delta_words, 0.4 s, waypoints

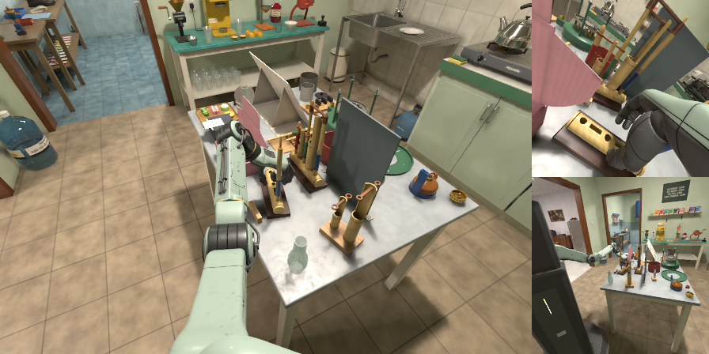R 30 660 658, 5 100 0, 99 -5 15, 50, tips 19 22 149, 30 90 150, 8 91 150, -13 48 80. Base. Head -73 44. Camera 748, 0 70 71, 100 0 0

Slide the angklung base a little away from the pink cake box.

R left 1 down 43 tipaway 0 open 1t500500500i500500500m500500500r500500500 B500500500 E500500
